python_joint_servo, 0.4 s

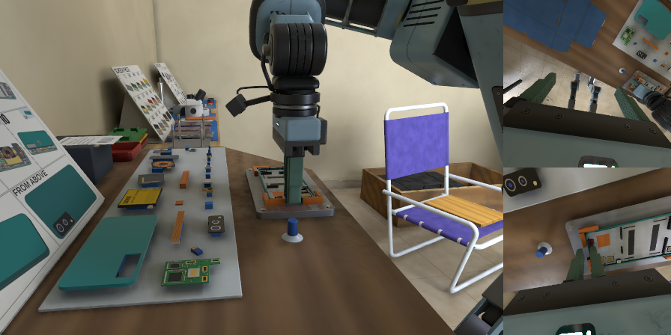R joints -34 138 56 122 95 -66 89, 434 -194 28, 0 0 -100, -26 -97 0, 12. L joints 139 19 -74 86 -75 112 -108, 499 73 284, 0 0 -100, 0 -100 0, 110. Torso joints 321. Base. Camera 669 261 226, -33 -90 -30, -94 35 -1
right.servo_j([-0.597, 2.404, 0.981, 2.135, 1.666, -1.155, 1.548])
right.gripper.move(0.012)
left.servo_j([2.434, 0.330, -1.292, 1.501, -1.303, 1.951, -1.880])
left.gripper.move(0.110)
torso.move(0.321)
base.move(0.000, 0.000, 0.000)

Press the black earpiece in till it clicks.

right.servo_j([-0.589, 2.402, 0.984, 2.136, 1.677, -1.160, 1.544])
right.gripper.move(0.013)
